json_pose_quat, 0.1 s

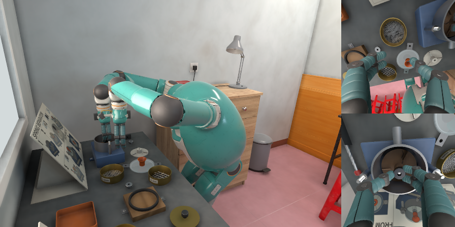R 500 -22 884, 0 1 -100, -14 99 0, 15, tips 0 -16 144, 12 18 146, -12 15 145. L 438 157 944, -1 0 -100, -19 -98 0, 50, tips 0 34 145, 12 -33 146, -12 -33 147. Base. Camera 500 985 1348, -30 -90 -33, -95 31 2
{"right": {"position": [0.500, -0.022, 0.884], "rotation": [0.001, -0.070, 0.998, 0.003], "gripper": 0.015, "thumb": [0.000, -0.016, 0.144], "index": [0.012, 0.018, 0.146], "middle": [-0.012, 0.015, 0.145]}, "left": {"position": [0.438, 0.157, 0.944], "rotation": [0.000, 0.996, -0.095, -0.003], "gripper": 0.050, "thumb": [0.000, 0.034, 0.145], "index": [0.012, -0.033, 0.146], "middle": [-0.012, -0.033, 0.147]}, "base": [0.000, 0.000, 0.000]}

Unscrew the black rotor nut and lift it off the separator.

{"right": {"position": [0.499, -0.020, 0.884], "rotation": [0.000, -0.313, 0.950, 0.003], "gripper": 0.000, "thumb": [0.000, 0.022, 0.118], "index": [0.012, -0.017, 0.128], "middle": [-0.012, -0.016, 0.129]}, "left": {"position": [0.437, 0.158, 0.944], "rotation": [-0.001, 0.996, -0.094, -0.003], "index": [0.012, -0.034, 0.146]}}
